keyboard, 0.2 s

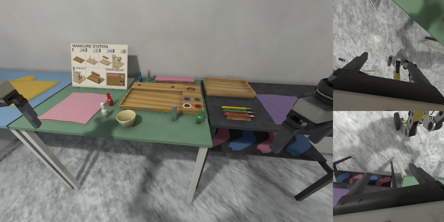R 315 259 211, 0 100 0, -97 0 -23, 110. L -415 250 255, 0 100 0, 97 0 24, 110. Base. Head -14 38. Camera 1247, 0 61 79, 100 0 0

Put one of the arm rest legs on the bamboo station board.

R> a16 f3 w18 i1 e2
